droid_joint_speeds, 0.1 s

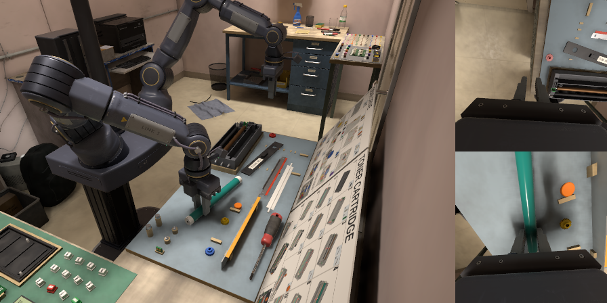R joints 24 43 34 100 -53 57 -38, 479 -210 36, 0 0 -100, 97 -24 0, 23. L joints 14 26 5 83 -23 69 -1, 500 343 166, 1 -1 -100, 1 -100 1, 18. Torso joints 517. Base. Camera 818 -738 636, -36 75 -55, 91 42 -2

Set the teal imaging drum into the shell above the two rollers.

[0.00, -0.01, 0.00, 0.01, 0.00, 0.00, 0.00, 0.86, 0.00, 0.00, 0.00, 0.00, 0.00, 0.00, 0.00, 0.84, 0.000, 0.000, 0.000, 0.00]
